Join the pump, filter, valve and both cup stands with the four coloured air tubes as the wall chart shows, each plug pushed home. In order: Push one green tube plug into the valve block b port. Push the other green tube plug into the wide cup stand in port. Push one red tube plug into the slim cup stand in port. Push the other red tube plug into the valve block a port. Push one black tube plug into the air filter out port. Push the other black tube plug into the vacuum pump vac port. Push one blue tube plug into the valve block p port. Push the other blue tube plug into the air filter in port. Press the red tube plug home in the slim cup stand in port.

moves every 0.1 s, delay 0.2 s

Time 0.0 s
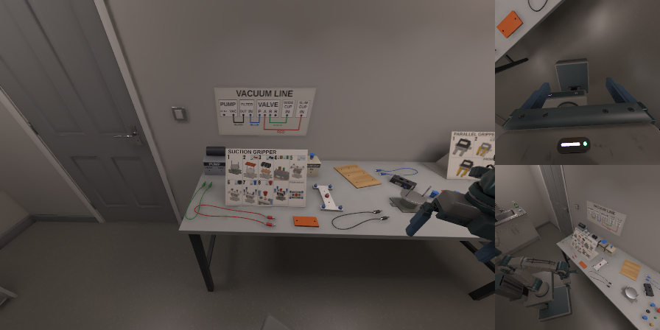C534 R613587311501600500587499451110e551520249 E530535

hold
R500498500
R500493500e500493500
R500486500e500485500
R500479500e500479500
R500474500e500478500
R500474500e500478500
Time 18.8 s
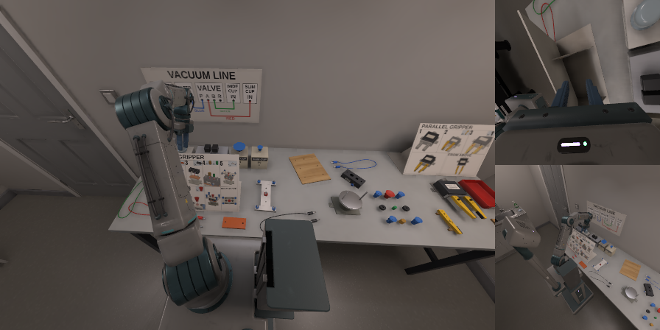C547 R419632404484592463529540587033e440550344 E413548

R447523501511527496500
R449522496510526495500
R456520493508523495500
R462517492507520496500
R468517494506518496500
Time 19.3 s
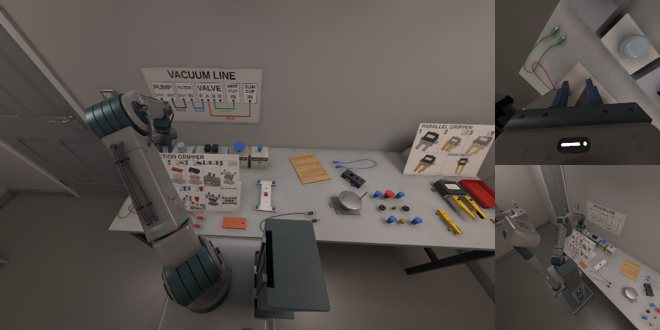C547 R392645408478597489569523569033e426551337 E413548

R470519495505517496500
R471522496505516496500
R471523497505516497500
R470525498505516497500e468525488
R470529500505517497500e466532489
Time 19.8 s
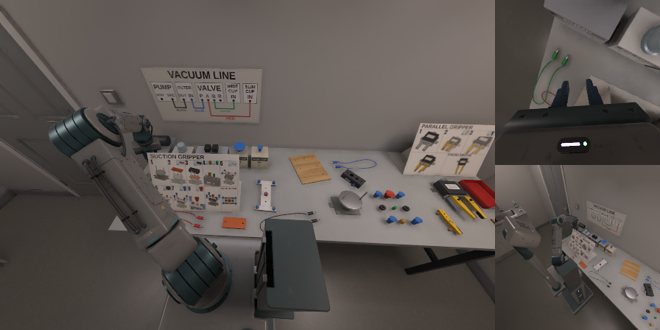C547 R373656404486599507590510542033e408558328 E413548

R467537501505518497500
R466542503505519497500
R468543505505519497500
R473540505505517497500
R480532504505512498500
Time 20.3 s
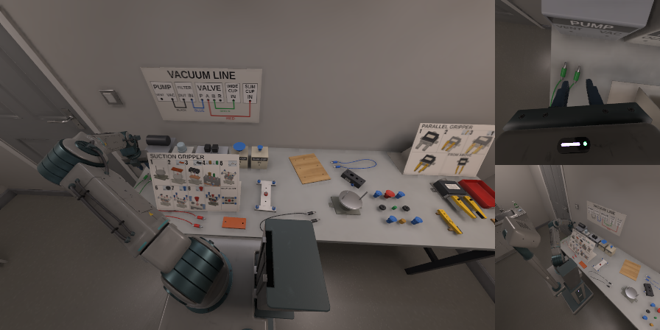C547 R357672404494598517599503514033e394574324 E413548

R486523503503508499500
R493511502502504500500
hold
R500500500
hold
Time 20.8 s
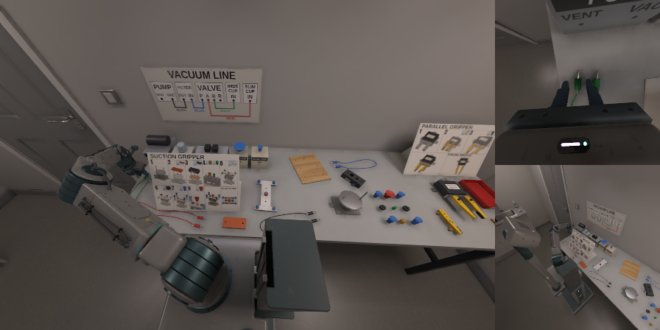C547 R347687406502597524600500493033e387594323 E413548

R500501500500501500500
R500501498500504500500
R500502496500507500500
R500503496500509501500
R500504497500507501500
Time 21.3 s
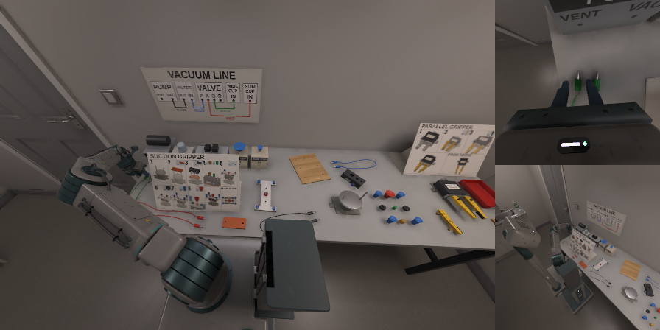C547 R347687406502597524600500491033e386594322 E413548

R500504499500503500500
R500504500
R500504500
R500505500
R500505500
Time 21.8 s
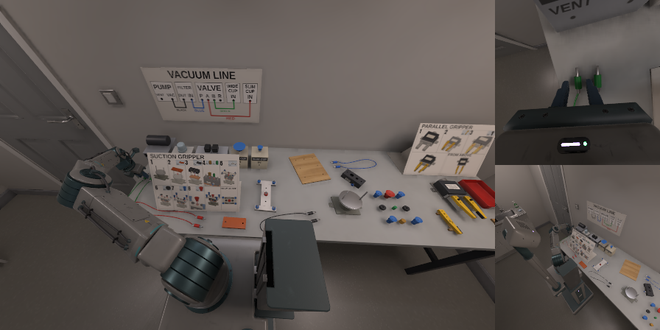C547 R347689405504597524598501482033e386596322 E413548

R501505500
R500504500
R500504500
R500504500
R500503500
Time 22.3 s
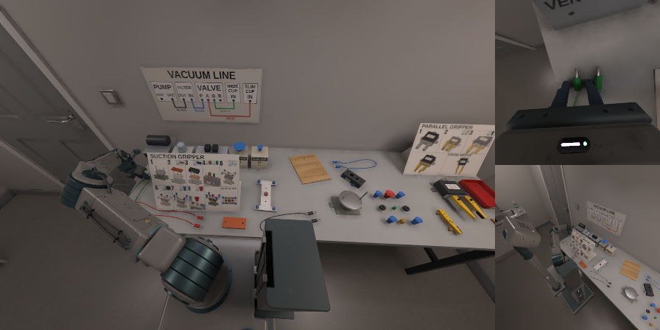C547 R347692405504597524598500482033e386598322 E413548

R500500500
R500500500500500500497
hold
hold
hold
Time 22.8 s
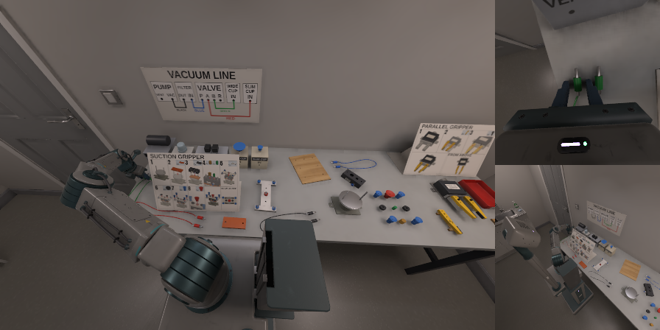C547 R347692405504597524598501482030e386598322 E413548

hold
R500500500500500500470
hold
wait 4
R500488498
R500475496
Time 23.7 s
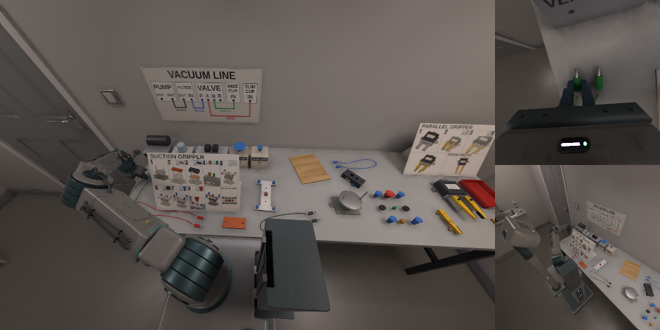C547 R347692405504597524598501482014e386598322 E413548

R500461491
R500455486
R500451480
R501452474
R502454469
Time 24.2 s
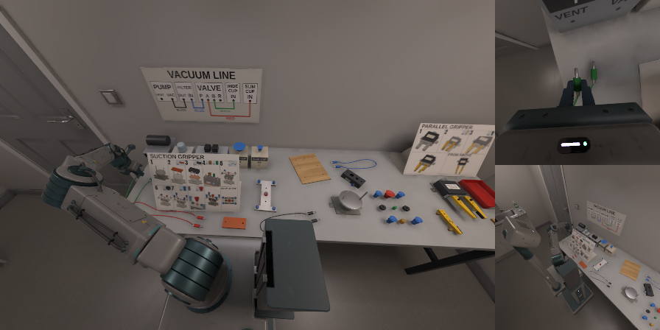C547 R347678401503597524598501482014e386586317 E413548

R502455466
R502456464499500499500
R501457464e508469466
R501458465
R502458464
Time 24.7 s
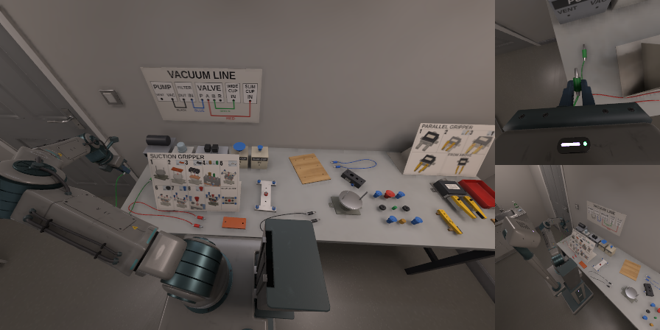C547 R348654385503597524598501482014e389565301 E413548

R502458462
R502459461
R501461461
R502462460
R502463458
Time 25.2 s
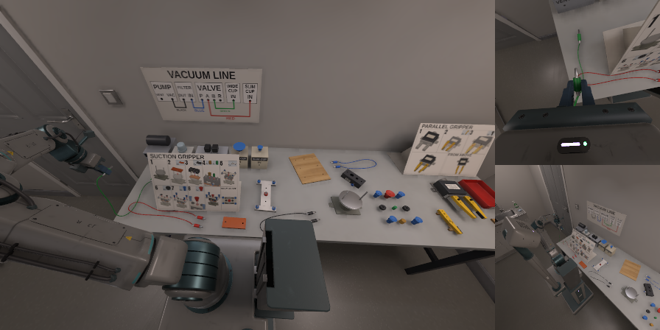C547 R349632365504597523598501482014e397549283 E413548

R502464457
R502465457
R502466456499500500500e524484475
R502468455
R502471456
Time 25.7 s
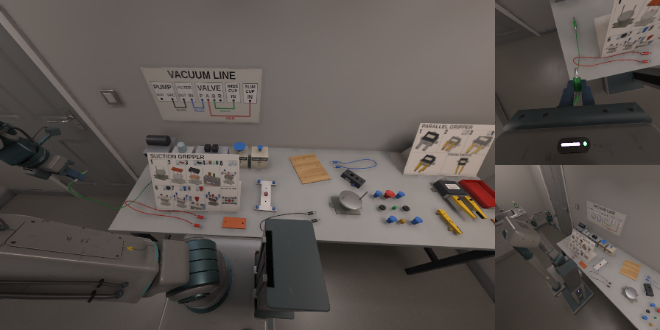C547 R351612343504597523598501482014e410537269 E413548

R502476463
R502481470
R501484474
R501485475
R501485475
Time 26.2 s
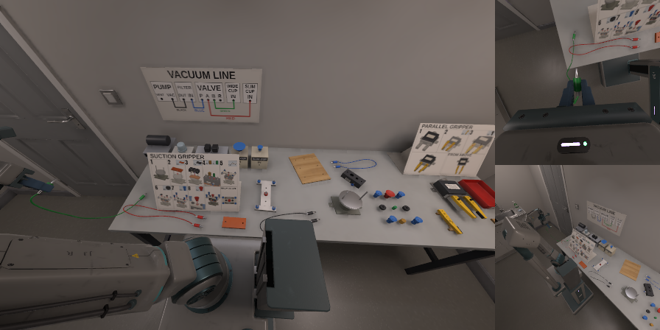C547 R353598323503597523598501482014e422531259 E413548

R501486475
R501485475
R502485475
R502486475
R501486476
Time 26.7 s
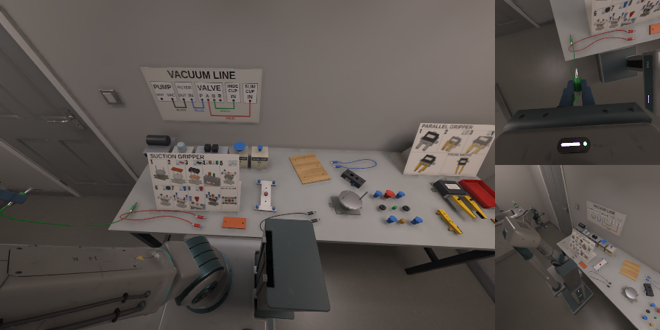C547 R353590309503597523598501482014e429528255 E413548

R501487478
R501489481
R501493489e502500494
Re499501496
hold
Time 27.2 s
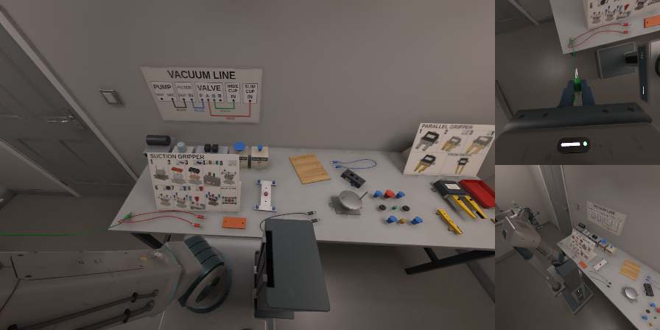C547 R354583297504597523598501482014e434526253 E413548

hold
R500500500
hold
hold
R500500500
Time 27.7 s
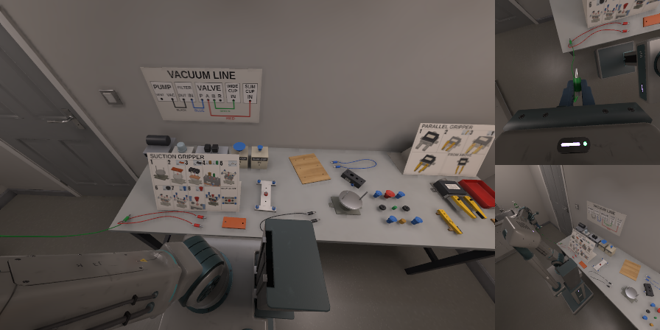C547 R354583296504597522598500482014e434526252 E413548

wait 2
R500499503
R500498507
R500496512
R500495515
R501493521
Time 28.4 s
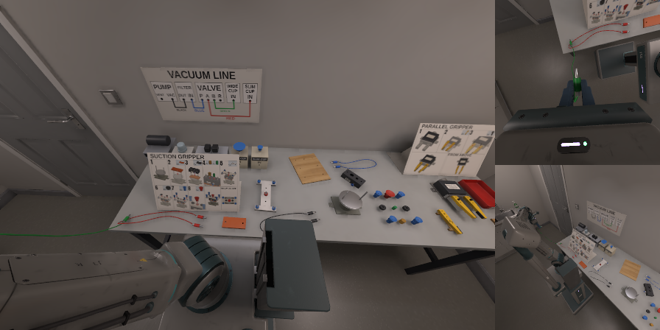C547 R354582298504597522598500482014e434526252 E413548

R501492526
R501491531
R501490534
R501488538
R502487542
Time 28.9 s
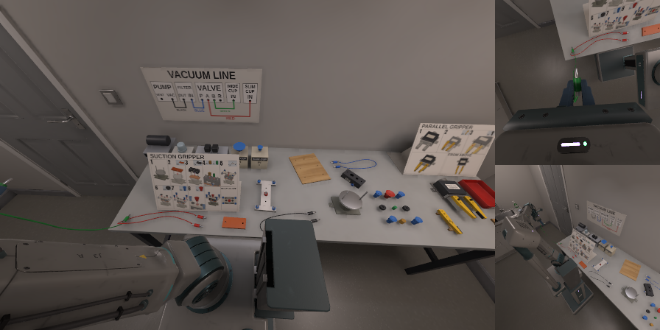C547 R354578311504597522598500482014e431527257 E413548

R502484544
R502481543501499501500
R502476538502499503500
R503471531503500504500
R506469525503500504500
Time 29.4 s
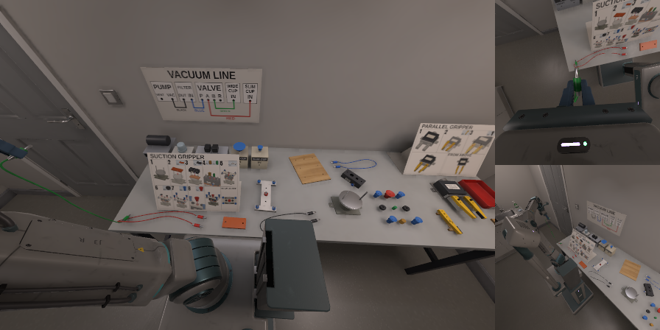C547 R355570333503597523599501483014e423528266 E413548

R509470522503500504500
R513472520
R516473519501500501500
R515472516501500501500
R514471513502500502500
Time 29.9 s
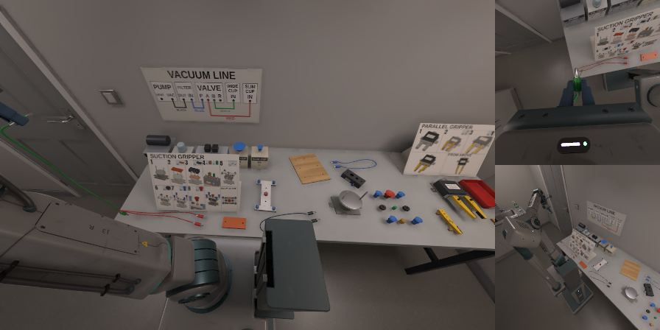C547 R360554346497596527598508483014e423528274 E413548

R511472507502500504500
R508474502502500505500
R508476498502500504500
R511478497502500502500e506497498
R514481496
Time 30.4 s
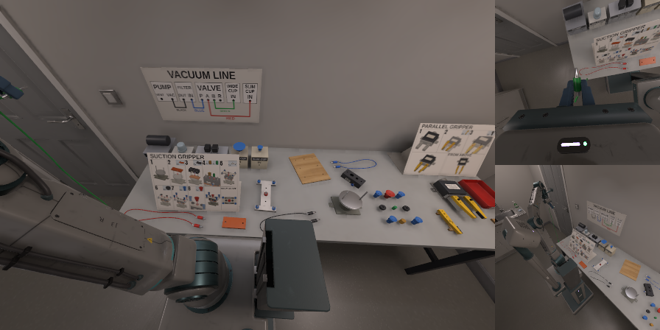C547 R366540350491595530598514483014e427526279 E413548

R514484495
R513487496
R510490497
R505495498
hold
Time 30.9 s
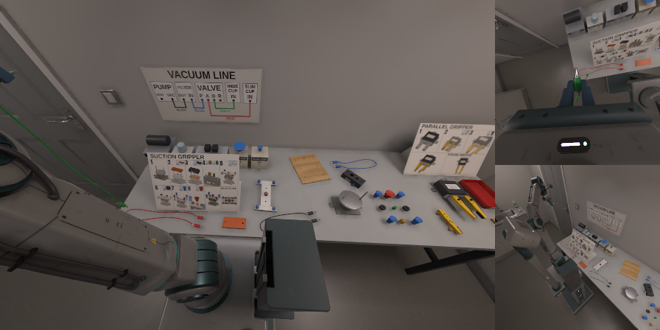C547 R373531348490594531597516484014e431524279 E413548

hold
hold
hold
hold
hold
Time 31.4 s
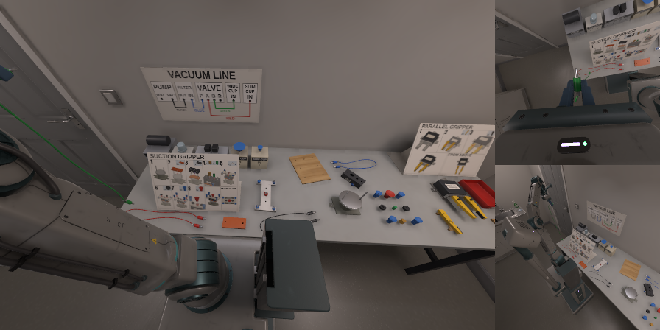C547 R373530348490594531597516484014e432524279 E413548

hold
hold
hold
hold
hold
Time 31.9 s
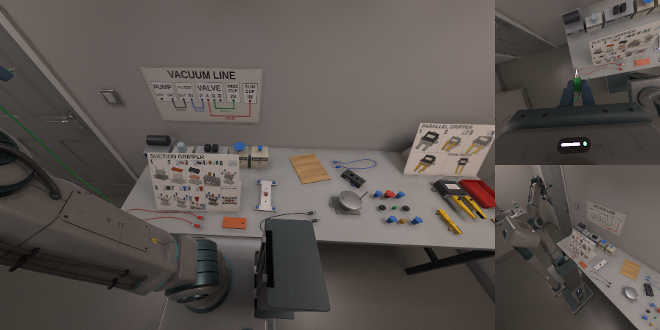C547 R373530348490594531597516484014e432524279 E413548

hold
hold
hold
hold
hold
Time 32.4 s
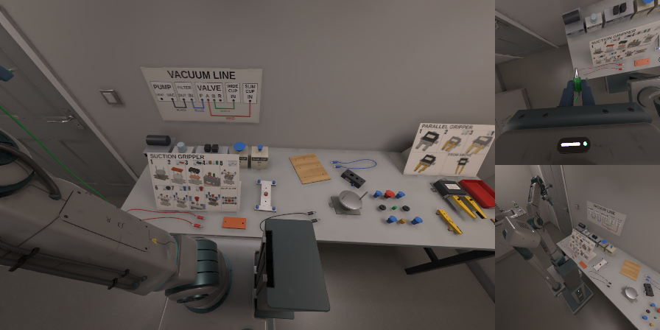C547 R373530348490594531597516484014e432524279 E413548

hold
hold
hold
hold
hold
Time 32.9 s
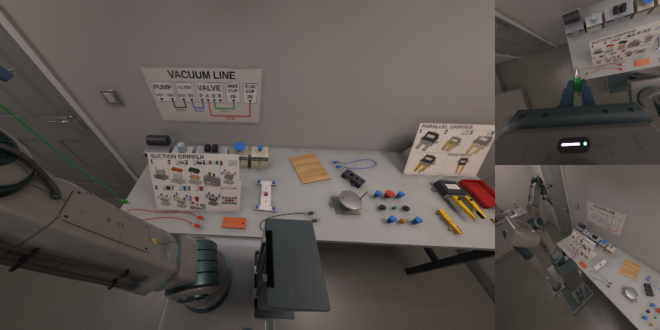C547 R373530348490594531597516484014e432524279 E413548

hold
hold
hold
hold
hold
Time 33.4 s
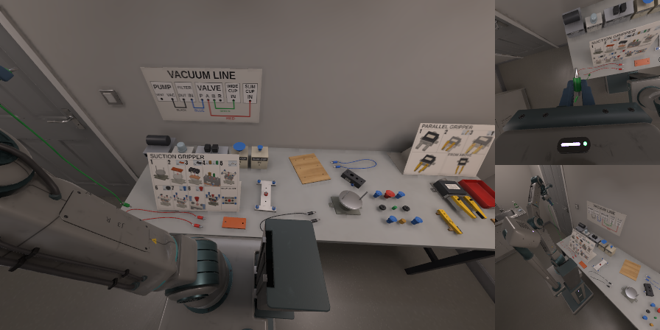C547 R373530348490594531597516484014e432524279 E413548

hold
hold
hold
hold
hold
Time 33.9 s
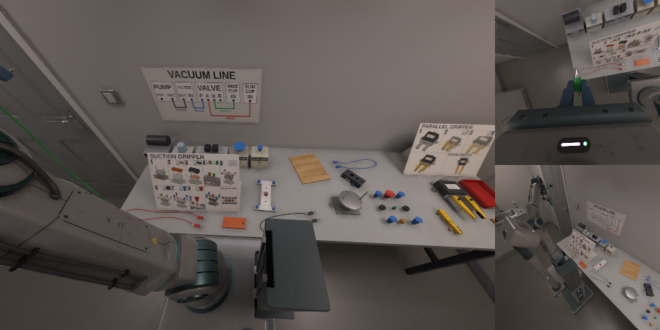C547 R373530348490594531597516484014e432524279 E413548

hold
hold
hold
hold
hold
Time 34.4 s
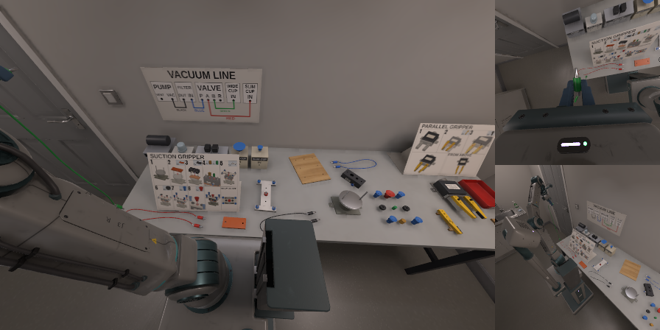C547 R373530348490594531597516484014e432524279 E413548

hold
hold
hold
hold
hold
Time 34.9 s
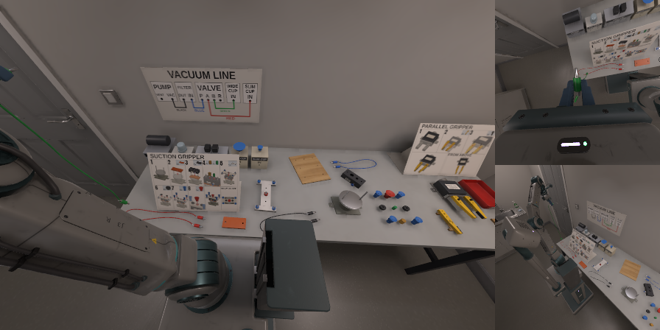C547 R373530348490594531597516484014e432524279 E413548

hold
hold
hold
hold
hold
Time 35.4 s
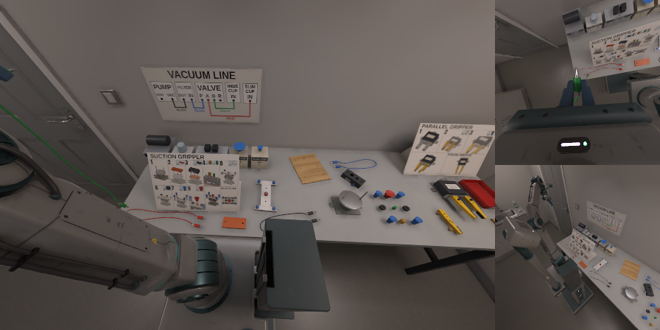C547 R373530348490594531597516484014e432524279 E413548

hold
hold
hold
R497500506502500501500
R494500513503499503500
